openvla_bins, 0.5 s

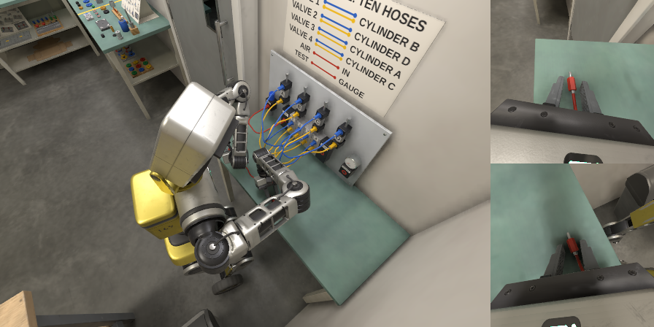R 126 154 1038, 28 89 37, -91 36 -18, 30. L -75 -70 1191, -23 -30 93, 94 -31 13, 31. Base. Camera 986, -5 -53 -84

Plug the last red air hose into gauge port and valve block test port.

128 129 130 128 128 128 71 127 129 129 128 128 128 73 128 128 128
